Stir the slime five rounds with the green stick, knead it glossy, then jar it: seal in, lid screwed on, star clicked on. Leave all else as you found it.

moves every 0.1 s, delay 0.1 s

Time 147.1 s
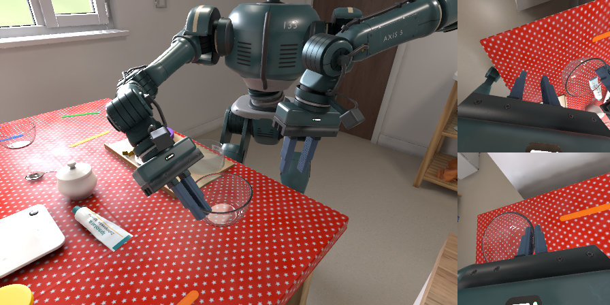C530 R494588343560574469439516422006e442558432 L531576366485599495405484473030e606505398

R532520503499486500500
R528517503500488500500
R522515502500490499500
R513512501500494499500
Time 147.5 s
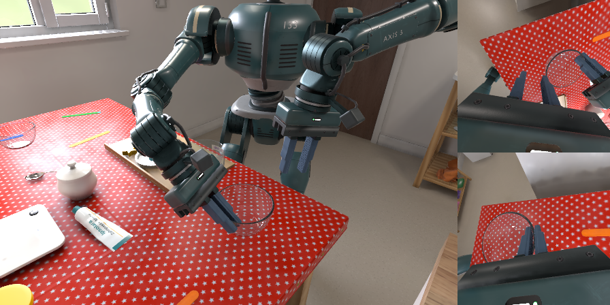C530 R505596344565573479454516412006e452559428 L531576366485599495405484473030e606505398

R507510501500497500500
R502508500
R501508500
R500506500
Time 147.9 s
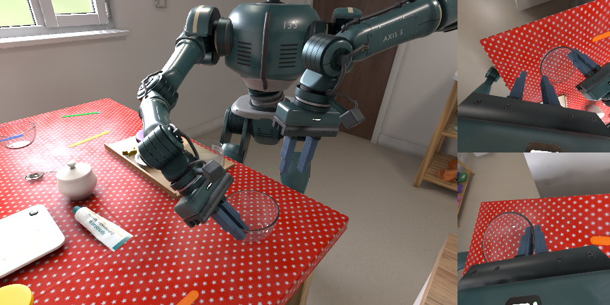C530 R507600344565573481457515411006e454560428 L531576366485599495405484473030e606505398

R500505501
hold
hold
hold
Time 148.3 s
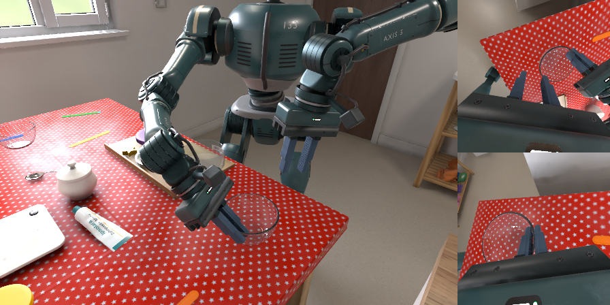C530 R507601345565573481457515411006e454561428 L531576366485599495405484473030e606505398

R500500500
R500501500500500500520
R500501500
hold
hold
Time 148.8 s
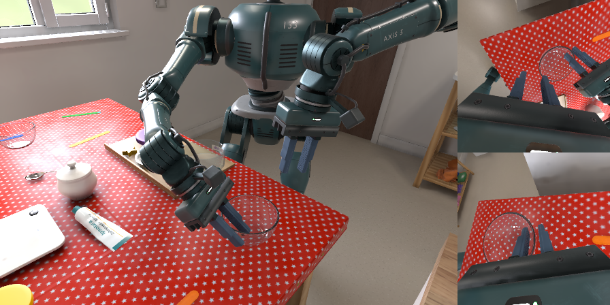C530 R507601345565573481457515411026e454561428 L531576366485599495405484473030e606505398

R500499500
R500494499
R499487498
R497480499
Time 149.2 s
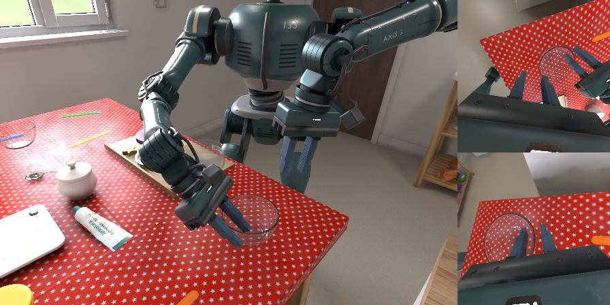C530 R507599344565573481457515411026e454559428 L531576366485599495405484473030e606505398

R495476500500501500524
R490475506501504502500
R483477515502506503500e472501512
R476480524502509504500
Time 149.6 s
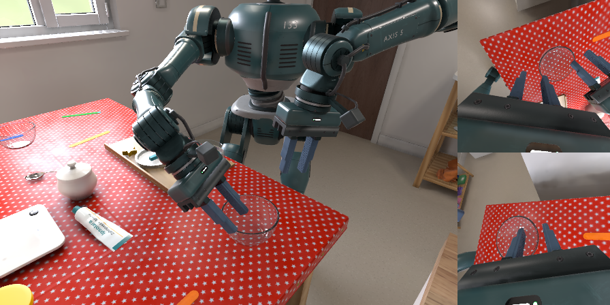C530 R503589347562575479452515414045e447557430 L531576366485599495405484473030e606505398

R471482530503511505500 L499500499500500500497
R468483535503513506500 L497505498
R466483536504513506500 L495511497
R466484537504513505500 L493517496
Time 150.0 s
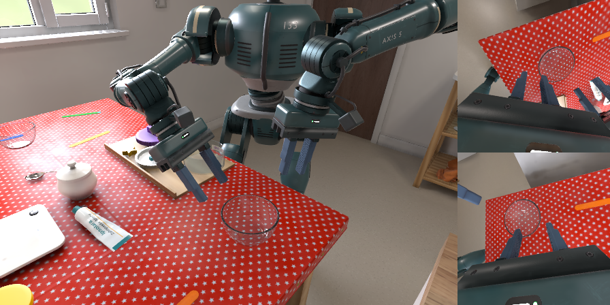C530 R490581361551581471436513424050e429557441 L530578365485599496405484473027e605506397

R466485537505513505500 L491520495
R466487537505513505500 L490521495
R465488537505513505500 L490521495500500500497e486509495
R464491538506513506500 L491520496e487507496
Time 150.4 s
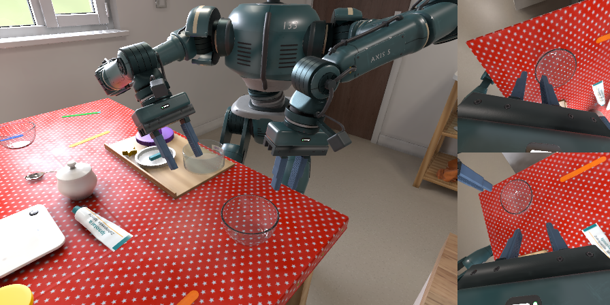C530 R475575376538586467421512439050e416553454 L526587363485599496405484472024e600511395

R463494538506513505500 L493519496
R463496538506514505500 L495518497
R462499539507514505500 L497518499
R462499539507514505500 L497517499
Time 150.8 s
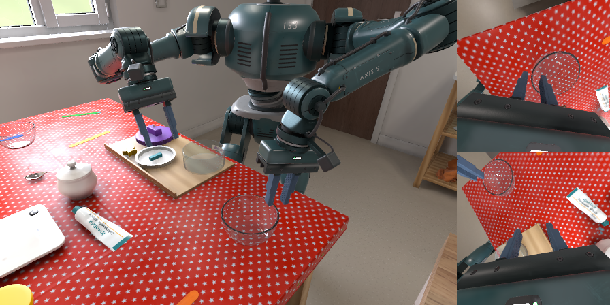C530 R460574393525591468410509457050e406549469 L523595362485599496405484472024e596515393

R462499539507514504500 L497516499
R462499540507513504500 L498513499
R462500540507513504500 L499510499
R463499540507514504500 L499506500
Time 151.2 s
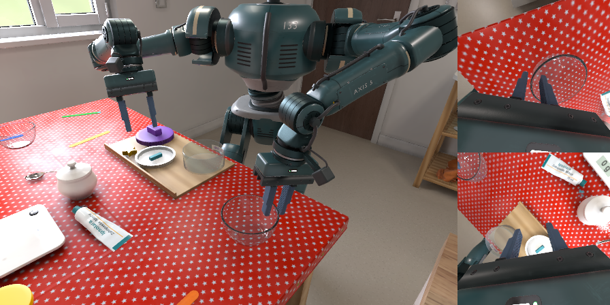C530 R444573409513595472403506477050e401543486 L522601362485599496405484472024e595518393

R463499540508514503500
R463499540508513503500 L500500500
R463499540508513503500
R463499540508513502500
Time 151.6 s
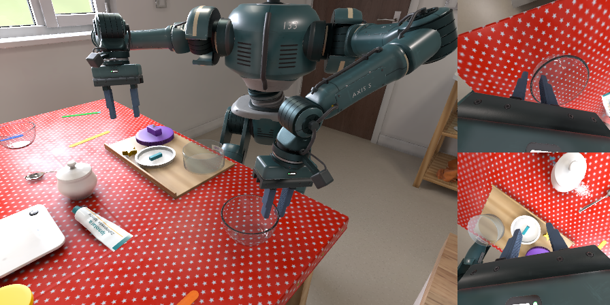C530 R428573426503598481400503497050e400535505 L522601362485599496405484472024e594519392

R464499539507513502500 L500500500500500500495
R469499534506511502500
R477500526505509501500 L500500500500500500495
R487500515504505501500
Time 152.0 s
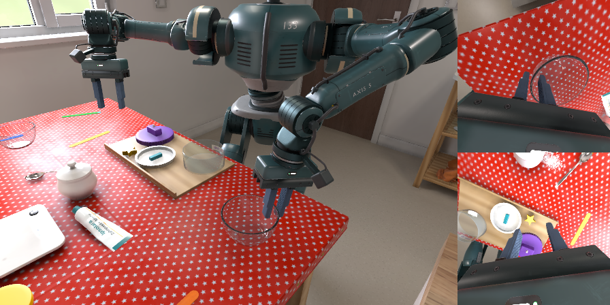C530 R415572441499599490401500514050e403526520 L522601362485599496405484472014e594519392

L500500500500500500495
hold
L500500500500500500497
hold
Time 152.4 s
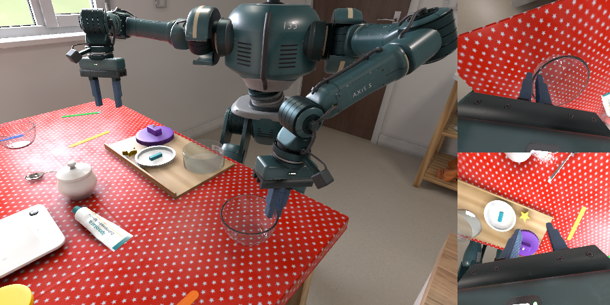C530 R414572442498600491401499515050e403526520 L522601362485599496405484472005e594519392

L500499500500500500497
hold
L500498500499499500500
L499497502499496500505
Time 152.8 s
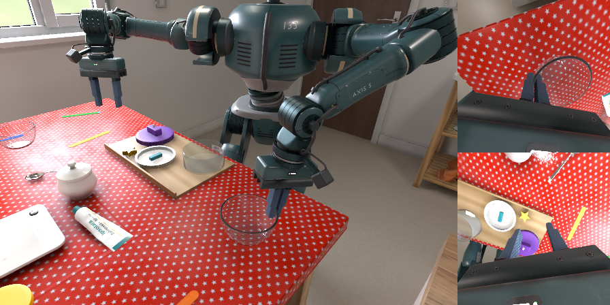C530 R414572442498600491401499515050e403526520 L522601362485599496405484472004e594518392

L498496504500492500500e499491502
L497495506500485501500e496488502
L495496509500479501500
L494497511500474500500
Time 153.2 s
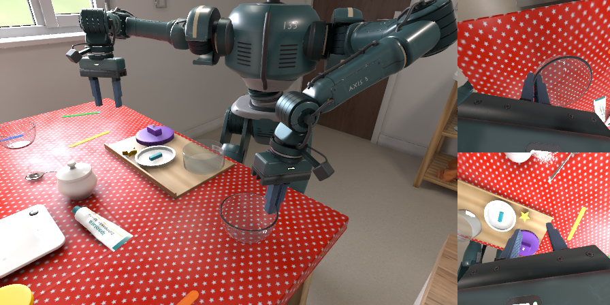C530 R414572442498600491401499515050e403526520 L521600364486599492413484453004e593514393

L492498511500471500500
L490499511500469500500
L488500510500467501500e485499500
L487500509500467501500
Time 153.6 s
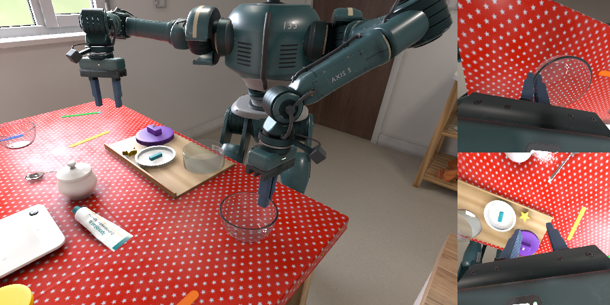C530 R414572442498600491401499515050e403526520 L517599369491599487442484420005e587511394

L486500507500467500500
L486499504500468500500
L486500503500469500500e475496504
L487501502499472501500
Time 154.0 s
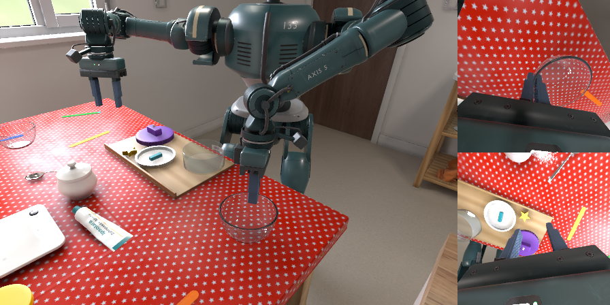C530 R414572442498600492401499515050e403526520 L511600371498599485484485402005e578511395

L488501501499475501500
L492502500499481500500
L495503499500488500500
L497503499500495500500
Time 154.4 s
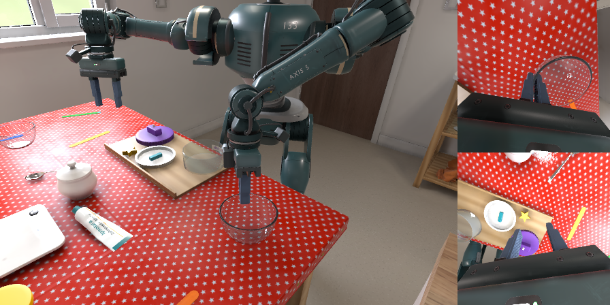C530 R414572442498600491401499515050e403526520 L507601371502599484513484402005e571511396

L499502500500498500521
hold
hold
hold
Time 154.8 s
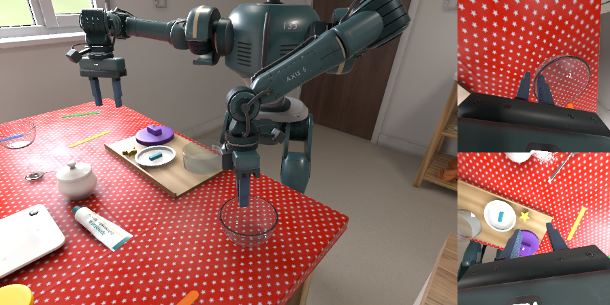C530 R414572442498600491401499515050e403526520 L507601371502599485514484402024e571512396

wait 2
L500499500
L500493501
L500485502
L501477504500501500500
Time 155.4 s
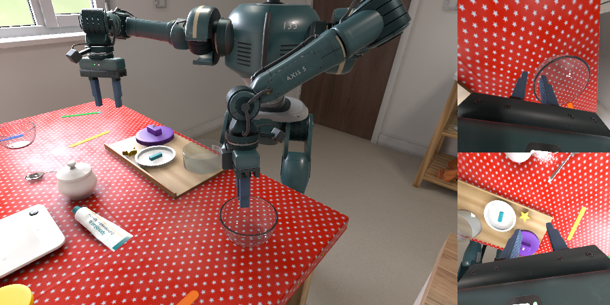C530 R414572442498600491401499515050e403526520 L507599372502599484514484402026e572510396

L504472505500502500514e509482504
L511470507501506500500e518478505
L520470509502510500500e527479504
L529471511503514500500e539482504
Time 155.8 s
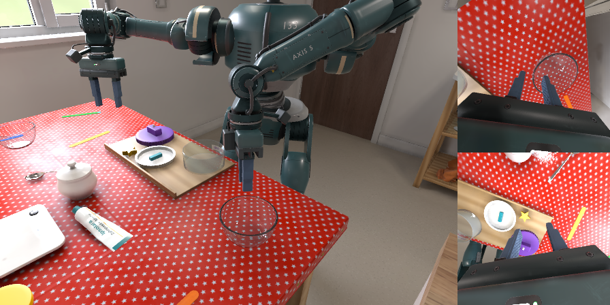C530 R414572442498600491401500515050e403526520 L510588374501599485508485402040e579502398

L536472513504517500500e546485505
L540475514504519500500e550488507
L542478515504521499500e550492509
L544482517504522499500e550496511
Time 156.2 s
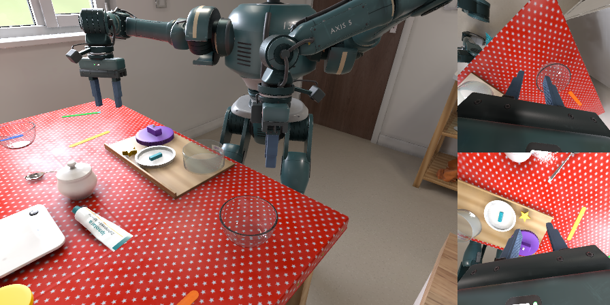C530 R414572442498600491401500515050e403526520 L526576379498599489483489402040e599496401

L545486518504522499500
L547489519504522498500
L547491520504523498500
L547491520504523498500
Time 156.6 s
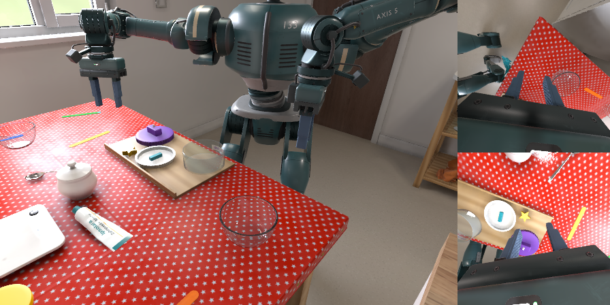C530 R414572442498600491401500515050e403526520 L545570387497600495452494412040e621498407

L547491519503523498500e543510524
L541493516503520497500
L531495513502515498500
L517497507502508498500
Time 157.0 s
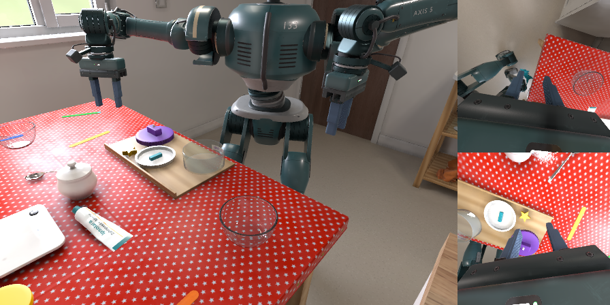C530 R414572442498600491401499515050e403526520 L563567394499600499428498431040e637503416

L507499502501503499500
hold
hold
hold
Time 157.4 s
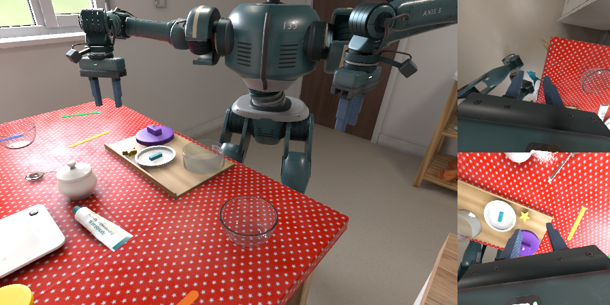C530 R414572442498600491401499515050e403526520 L566566395499600500425500434040e638503417

B494498493
B483495482
B470492469
B458490457
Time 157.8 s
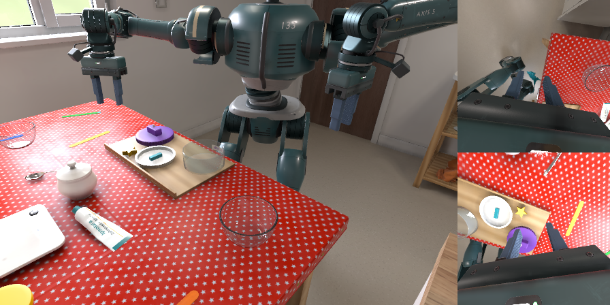C530 R412572454498600492402499520050e404526533 L561566400500600500422500438040e634503419

B449488447
B442486440
B438485436
B436485433
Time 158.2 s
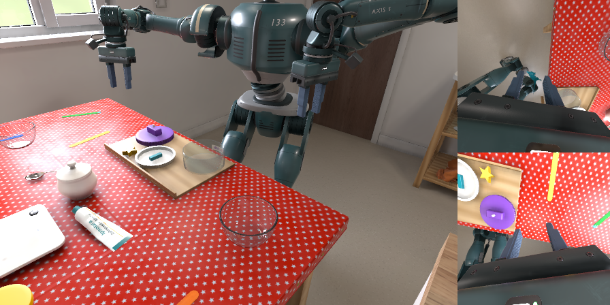C530 R408572500496600492407499536050e414526579 L546566421500600500412500452040e621503427

B437486434
B440486438
B446487444
B455489452
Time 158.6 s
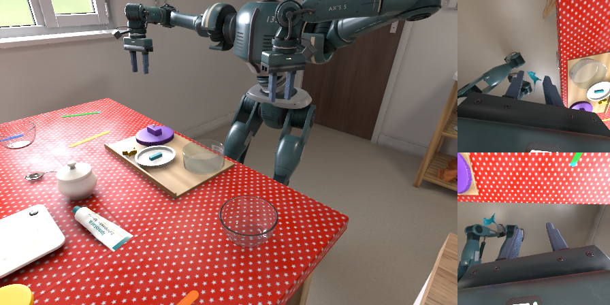C530 R412572549495600493415500552050e432526626 L534566447500600500405500469040e608503439

B465492463
R500500499500500500500 B477494475
B489497488
hold
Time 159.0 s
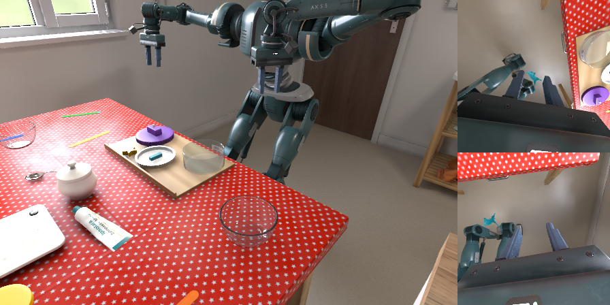C530 R417572571494600492419500559050e444526645 L530566459500600500403500477040e604503444

hold
R500500499
hold
hold
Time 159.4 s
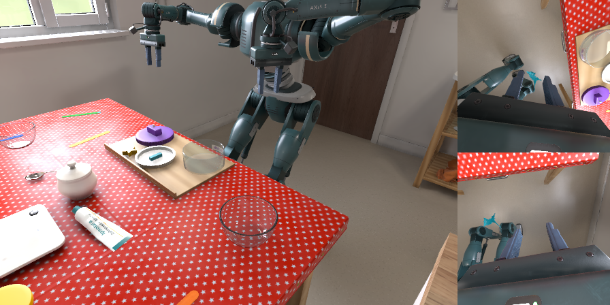C530 R417572570494600493419500559050e443526644 L530566458500600500403500476040e604503444

hold
hold
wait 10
L496511505501504500540
L491524510502509500540
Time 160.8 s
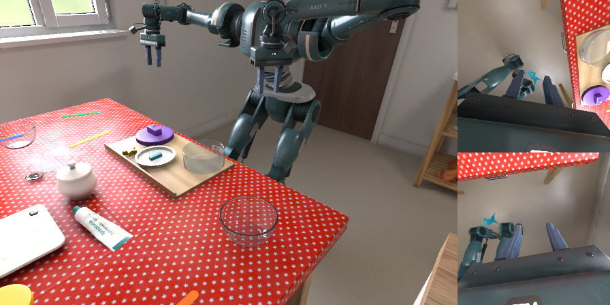C530 R417572570494600493419500559050e443526644 L530568459500600501402500478040e603504444

L486536515502513500540
L484542518502516501540e471509491
L483546520503517501540e466511491
L483546520503518500533e462514492
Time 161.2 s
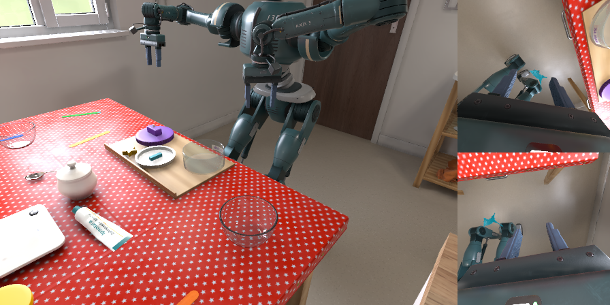C530 R417572570494600493419500559050e443526645 L523585466500600504400500500076e591508440

L483546519503518500500e462518493
L483546519503517500500e461521495
L483546519503517500500e461523497
L484546519503517500500e461525500
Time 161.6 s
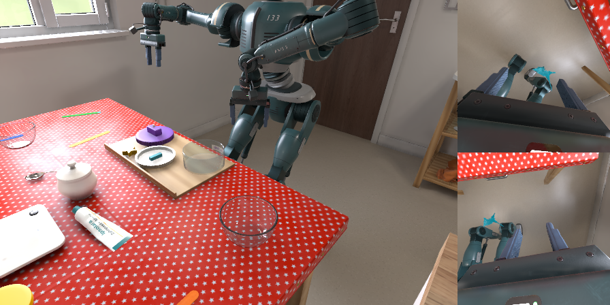C530 R417572570494600493419500559050e443526645 L516604474503600509403500526100e574516438

L485545519503516500500
L485544520502515499500
L487542521502514499500
L489541521502512500500e467528510
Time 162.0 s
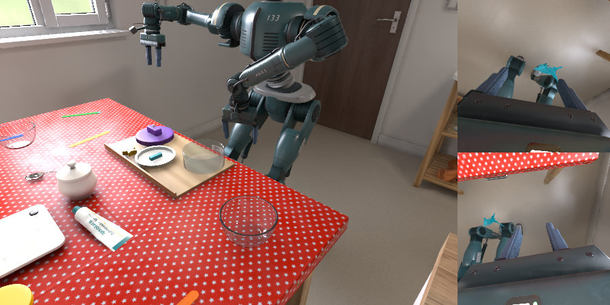C530 R417572570494600493419500559050e443526645 L509623483507599512412501547100e558529440

L491539521501509500500
L492538522501508500500
L493537524501506500500
L494536524501505500500e481533515
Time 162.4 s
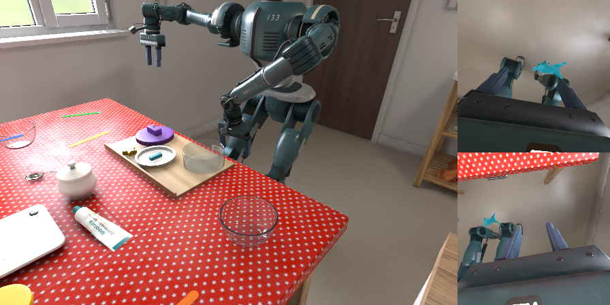C530 R417572570494600493419500559050e443526645 L506639493509599513418500557100e546541445

L495536524500505500500e487538515
L494536524500505500500e486536518
L494536524500505500500
L495535523501505500500
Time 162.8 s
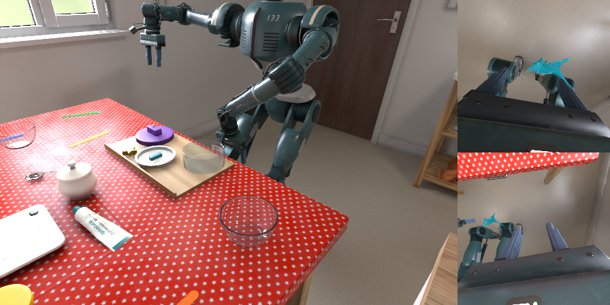C530 R417572570494600493419500559050e443526645 L503655503511599513422500563100e540555453

L496530520501505500500e493529519
L496523516500504500500e499527515
L497512509
L500504503
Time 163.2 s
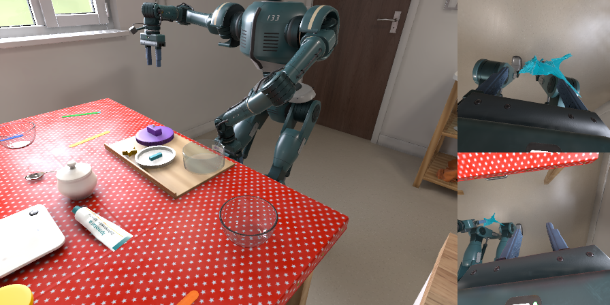C530 R417572570494600493419500559050e443526645 L502665510512598513426500567100e538566460

hold
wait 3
L500500499
hold
hold
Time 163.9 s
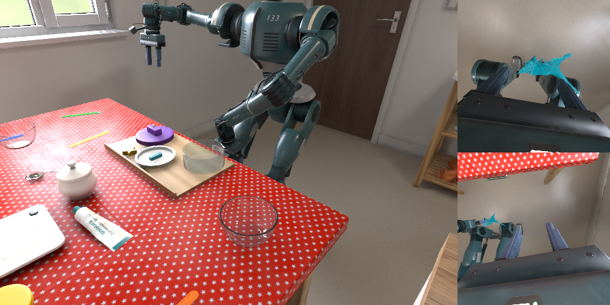C530 R417572570494600493419500559050e443526645 L502665510512599513425500567100e538566459

hold
L502507501500501500484
L505515503500503500500
L508522505500504501500
L509525506500504501500e510523509
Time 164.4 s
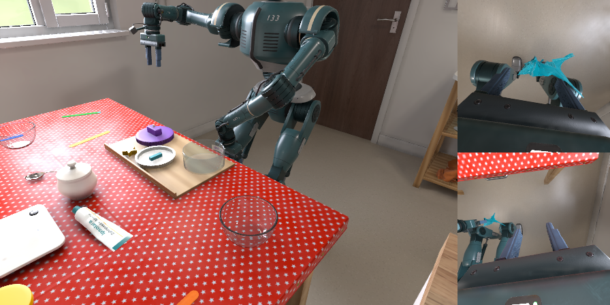C530 R417572570494600493419500559050e443526645 L503669510512599512427500569084e539569461

L508525505500504501500e510523510
L508523504499503500500e506518510
L505519503499503501500e502512509
L503515503
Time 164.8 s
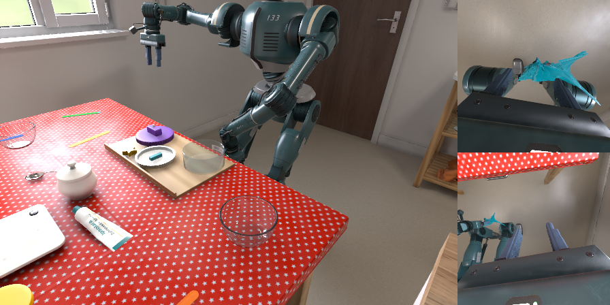C530 R417572570494600493419500559050e443526645 L506679512512599511431500572084e541577466

L501511501
L501510500e505509505
L500509500e507511505
L500509499e506510505
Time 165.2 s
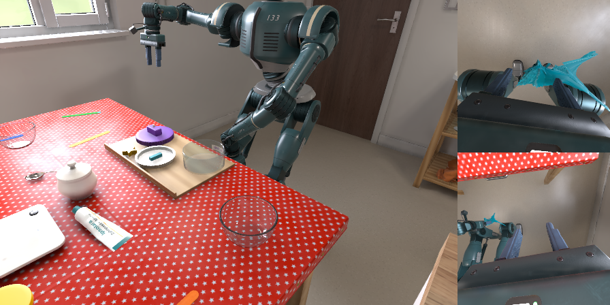C530 R417572570494600493419500559050e443526645 L507684513511599511431500573084e543581468

L500506500e503506504
L500503500
L500501500
L500501500500500500460
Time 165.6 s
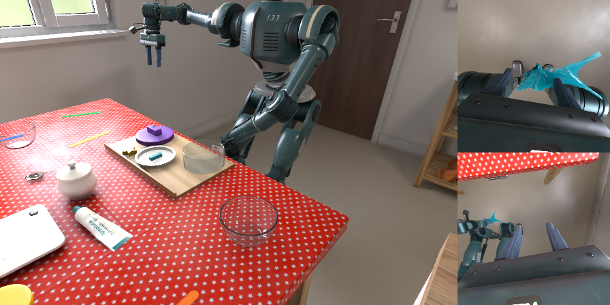C530 R417572570494600493419500559050e443526645 L507686513511599511431500573084e544583469

L500501500500500500460
L500500499500500500460
L500500499500500499460
L500500499500500499460
